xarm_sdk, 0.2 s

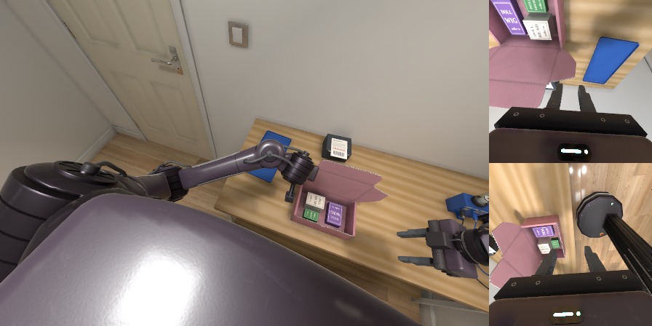R 374 -321 273, -4 34 -94, -99 -11 1, 54. L 496 11 250, 58 -4 -82, -3 100 -7, 30. Head 27 58. Camera 116 29 814, 46 24 -85, 46 -89 0
right.set_servo_cartesian([373.6, -321.2, 272.8, 179.6, 20.2, -84.0])
right.set_gripper_position(421)
left.set_servo_cartesian([495.9, 11.2, 249.8, -175.4, 34.9, -175.9])
left.set_gripper_position(231)
head.move(27.4, 58.2)

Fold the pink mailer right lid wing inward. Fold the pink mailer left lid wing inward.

right.set_servo_cartesian([394.6, -321.0, 269.8, 180.2, 20.2, -84.0])
right.set_gripper_position(232)
left.set_servo_cartesian([501.7, 12.5, 250.5, -177.3, 38.6, -185.0])
